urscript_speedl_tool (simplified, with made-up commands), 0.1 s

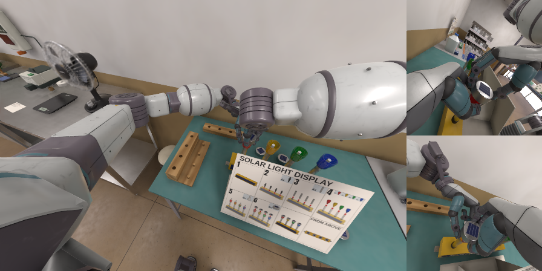R 199 429 365, 1 100 1, 72 -1 70, 46, tips 18 25 153, 35 94 155, 9 88 154. L 198 468 382, -15 44 -89, -99 0 16, 21, tips 19 -29 153, 23 -85 155, 9 -56 79. Base. Camera 691, 0 75 66, 100 0 0

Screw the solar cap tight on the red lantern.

right: speedl(in_tool([0.005, -0.006, -0.003, -0.02, -0.01, 0.65]), a=5)
right: rq_move(188)
right: set_thumb([0.009, 0.001, 0.002])
right: set_index([0.000, 0.000, 0.000])
right: set_middle([0.000, 0.000, 0.000])
left: speedl(in_tool([0.000, 0.000, 0.000, 0.00, 0.00, 0.00]), a=5)
left: rq_move(241)
left: set_thumb([0.000, 0.000, 0.000])
left: set_index([0.000, 0.000, 0.000])
left: set_middle([0.000, 0.000, 0.000])
set_base([0.000, 0.000, 0.00])
